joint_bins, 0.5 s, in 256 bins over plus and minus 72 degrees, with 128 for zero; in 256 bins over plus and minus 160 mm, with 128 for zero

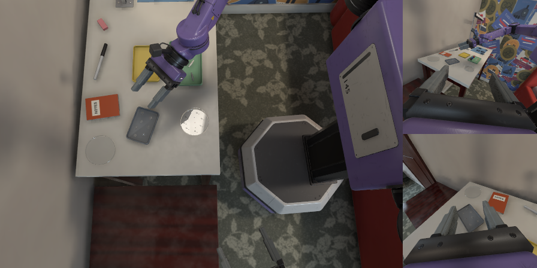R joints 91 57 65 108 8 15 72, 607 -137 137, 70 55 -45, 63 -78 2, 58. L joints 120 112 42 122 -5 -63 102, 391 259 209, 32 -94 -14, -94 -33 4, 94. Torso joints 740. Camera 473 168 916, -2 -23 -97, -100 8 0

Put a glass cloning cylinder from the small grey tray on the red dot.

114 112 132 107 127 123 131 157 128 128 128 128 128 128 128 255 128
